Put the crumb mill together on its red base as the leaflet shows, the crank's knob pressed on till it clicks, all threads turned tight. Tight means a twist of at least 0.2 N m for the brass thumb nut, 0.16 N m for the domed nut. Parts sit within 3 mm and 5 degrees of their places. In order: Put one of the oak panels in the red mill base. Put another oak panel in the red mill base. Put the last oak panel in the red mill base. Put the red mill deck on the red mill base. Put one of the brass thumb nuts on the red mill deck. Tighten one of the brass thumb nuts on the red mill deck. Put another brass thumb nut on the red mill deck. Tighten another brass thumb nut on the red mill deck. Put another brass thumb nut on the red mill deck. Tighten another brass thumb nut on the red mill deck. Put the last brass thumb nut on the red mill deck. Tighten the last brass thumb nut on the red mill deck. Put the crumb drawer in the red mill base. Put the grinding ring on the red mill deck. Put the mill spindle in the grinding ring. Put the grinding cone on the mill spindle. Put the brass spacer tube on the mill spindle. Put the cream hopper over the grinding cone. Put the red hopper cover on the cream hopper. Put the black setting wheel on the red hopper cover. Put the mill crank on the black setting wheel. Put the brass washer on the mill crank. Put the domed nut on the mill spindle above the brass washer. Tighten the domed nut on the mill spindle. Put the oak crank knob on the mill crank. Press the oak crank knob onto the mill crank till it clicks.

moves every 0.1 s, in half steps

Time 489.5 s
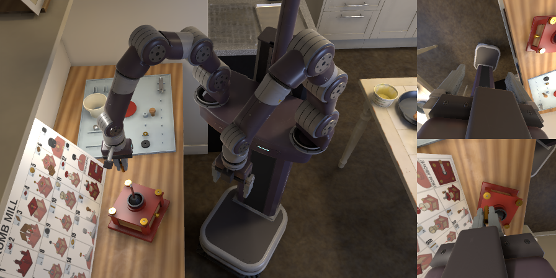C551 R426766432499600501599501511013e459655458 L517740397500600499415500552094e560635426

R546428426499474498500
R539450437499478498500
R531470448499484498500
R521488466500490497500
R512498483499494498500
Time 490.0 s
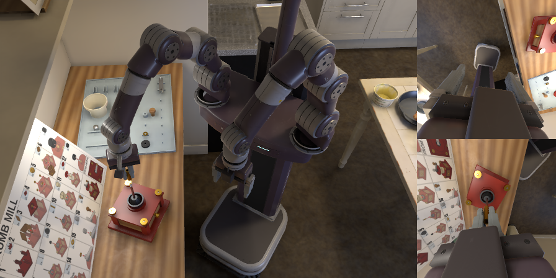C551 R434757418500600501596500527013e468650454 L517740396500600499415500552094e560635426

R505500494
R504498499500498500500
hold
hold
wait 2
R501498502
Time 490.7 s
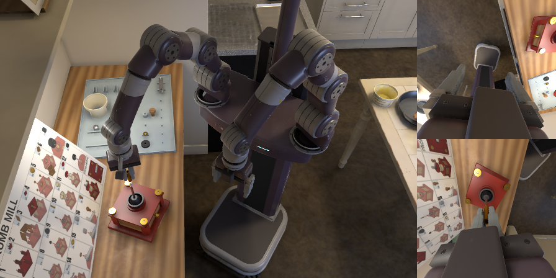C551 R434757417500600500596500528013e468651453 L517740396500600499415500552094e560635426

hold
hold
hold
hold
hold
R502498503
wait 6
R502498499
R502500496
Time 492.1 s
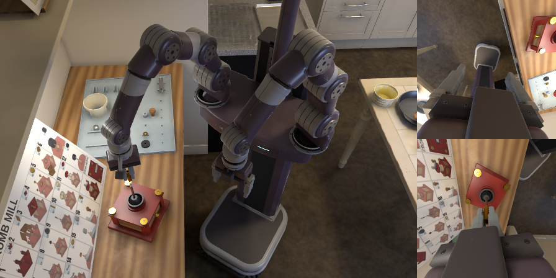C551 R434757417500600500596500528013e468651453 L517740397500600499415500552094e560635426

R502502493497500500500
R503502490
R504500492
R504500495
hold
